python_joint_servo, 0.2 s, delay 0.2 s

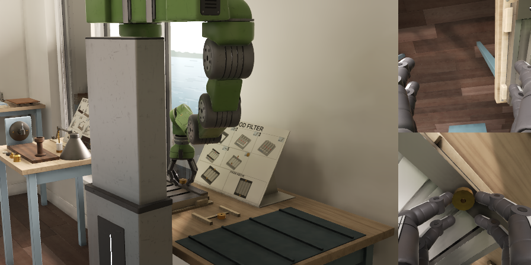R joints -64 26 23 45 141 116 -108, 316 283 60, 0 0 -100, 68 -73 0, 27, tips 18 -21 147, 18 22 147, -18 21 147, -18 -22 147. L joints 62 -17 67 63 119 149 134, 270 552 148, 0 0 -100, -23 -97 0, 126, tips 18 74 147, 18 -74 147, -18 -74 147, -18 74 147. Torso joints 790. Base. Camera -861 -1152 626, 65 74 -20, 75 -66 0
right.servo_j([-1.116, 0.457, 0.408, 0.793, 2.461, 2.033, -1.881])
right.gripper.move(0.027)
right.move_thumb(0.018, -0.021, 0.147)
right.move_index(0.018, 0.022, 0.147)
right.move_middle(-0.018, 0.021, 0.147)
right.move_ring(-0.018, -0.022, 0.147)
left.servo_j([1.080, -0.291, 1.175, 1.091, 2.081, 2.596, 2.339])
left.gripper.move(0.126)
left.move_thumb(0.018, 0.074, 0.147)
left.move_index(0.018, -0.074, 0.147)
left.move_middle(-0.018, -0.074, 0.147)
left.move_ring(-0.018, 0.074, 0.147)
torso.move(0.790)
base.move(0.000, 0.000, 0.000)

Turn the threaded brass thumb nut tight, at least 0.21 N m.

right.servo_j([-1.130, 0.496, 0.348, 0.812, 2.458, 2.028, -1.418])
right.gripper.move(0.006)
right.move_thumb(0.018, 0.002, 0.136)
right.move_index(0.018, -0.011, 0.130)
right.move_middle(-0.018, -0.011, 0.130)
right.move_ring(-0.018, 0.011, 0.130)
